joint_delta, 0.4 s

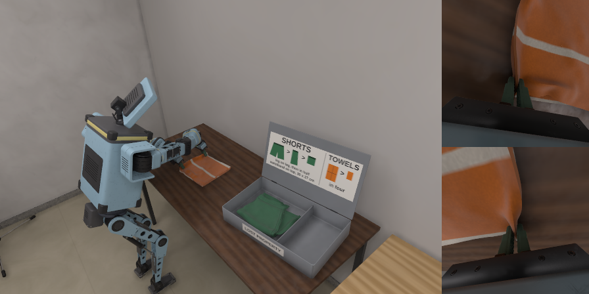R joints 97 -10 -96 36 65 -68 -126, 642 23 24, 29 -8 -95, 1 100 -8, 8. L joints 66 18 -71 110 28 -95 76, 434 22 23, 34 -7 -94, 0 -100 8, 7. Torso joints 428. Base. Camera -448 -1544 1267, 53 66 -53, 74 -66 -9

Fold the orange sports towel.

R550589500653536482551497 L540452507501518409506497
